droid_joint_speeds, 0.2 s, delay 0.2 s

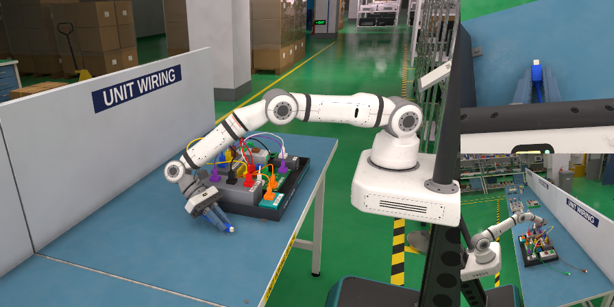R joints -32 76 50 37 97 36, 495 424 15, -80 21 -57, 26 97 0, 14. Torso joints 495. Base. Camera 64 1320 636, 38 -85 -37, -92 -40 -4

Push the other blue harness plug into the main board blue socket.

[0.01, -0.40, 0.39, -0.01, -0.14, -0.08, 1.00, 0.001, 0.000, 0.000, 0.00]
